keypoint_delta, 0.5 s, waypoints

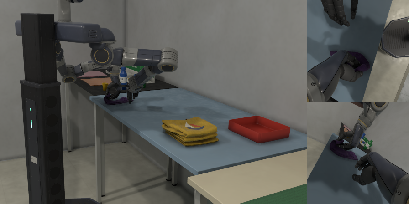R -128 509 2008, -6 91 42, -13 -42 90, 20, tips 15 30 125, 21 64 125, 4 65 125, -13 65 122, -28 67 109. L -267 518 2117, -60 79 12, -77 -61 15, 8, tips 15 -34 125, 21 -57 126, 4 -57 126, -13 -51 122, -27 -52 109. Base. Camera 564, 1 25 97, 100 -2 0

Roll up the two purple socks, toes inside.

R500500500501502496500498504t500500500i500500500m500500500r500500499l500500500 L516509503498498488485489492t500498499i500502500m500500500r500500500l500500500 B500500500
